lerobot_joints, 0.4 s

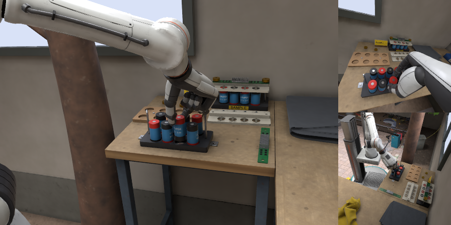R joints 62 -7 120 29 51 -52, 417 -349 98, 22 27 -94, 75 -66 -1, 13, tips 21 42 176, 22 89 178, 9 64 89, -14 61 80, -31 59 72. Torso joints 363. Base. Camera -345 -410 438, 91 11 -39, 9 -99 -7
{"j1.pos": 61.7, "j2.pos": -6.8, "j3.pos": 119.6, "j4.pos": 28.7, "j5.pos": 51.5, "j6.pos": -52.0, "grip.pos": 10, "thumb_x.pos": 21.5, "thumb_y.pos": 42.2, "thumb_z.pos": 176.4, "index_x.pos": 21.6, "index_y.pos": 89.0, "index_z.pos": 177.9, "middle_x.pos": 9.1, "middle_y.pos": 64.4, "middle_z.pos": 88.5, "ring_x.pos": -14.1, "ring_y.pos": 60.8, "ring_z.pos": 79.7, "little_x.pos": -30.8, "little_y.pos": 59.2, "little_z.pos": 72.3, "t1.pos": 363.4, "forward.pos": 0.0, "left.pos": 0.0, "turn_left.pos": 0.0}

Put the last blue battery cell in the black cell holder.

{"j1.pos": 61.4, "j2.pos": -6.8, "j3.pos": 119.5, "j4.pos": 28.6, "j5.pos": 51.2, "j6.pos": -51.6, "grip.pos": 0, "thumb_x.pos": 23.3, "thumb_y.pos": 60.6, "thumb_z.pos": 171.4, "index_x.pos": 25.0, "index_y.pos": 71.8, "index_z.pos": 173.1, "middle_x.pos": 9.1, "middle_y.pos": 64.4, "middle_z.pos": 88.5, "ring_x.pos": -14.2, "ring_y.pos": 60.7, "ring_z.pos": 79.2, "little_x.pos": -30.2, "little_y.pos": 59.1, "little_z.pos": 72.2, "t1.pos": 363.4, "forward.pos": 0.0, "left.pos": 0.0, "turn_left.pos": 0.0}
